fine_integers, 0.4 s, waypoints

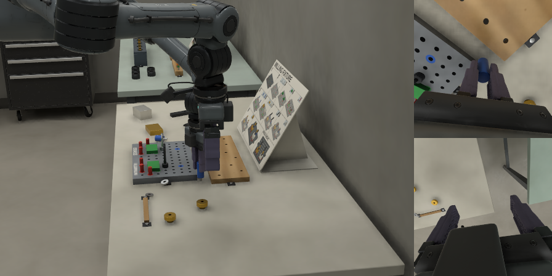R 401 -355 307, 0 0 -100, 0 -100 0, 94. L 391 179 50, 0 0 -100, 57 -82 0, 21. Base. Camera 349 -1533 793, 3 93 -35, 100 -4 -2
40096,-35520,30679,31415,-11,-6,9400,39054,17946,5037,-29990,-9291,6,2070,0,0,0

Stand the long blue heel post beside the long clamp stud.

40096,-35520,30682,31415,-11,-6,9400,36715,20869,9785,-29989,-9292,7,41,9,0,1
